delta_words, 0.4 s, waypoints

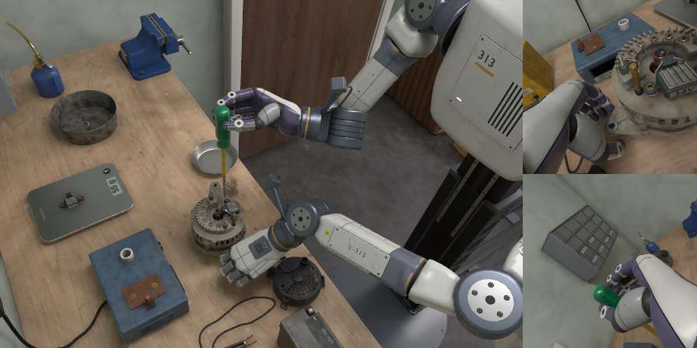R -32 540 573, -88 4 -48, -48 -5 88, 19, tips 15 33 123, 21 67 125, 4 67 125, -14 66 123, -28 64 109. L 9 862 470, -14 96 24, 86 0 51, 44, tips 15 -17 124, 21 -76 125, 4 -76 125, -12 -76 122, -28 -79 109. Base. Camera 914, 5 77 64, 100 -6 0

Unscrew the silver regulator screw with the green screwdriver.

R right 1 down 2 ccw 32 close 15t500524490i500486496m500491497r500496499 L right 0 close 1t500500500m500499500r500500500l500500500 B500500500
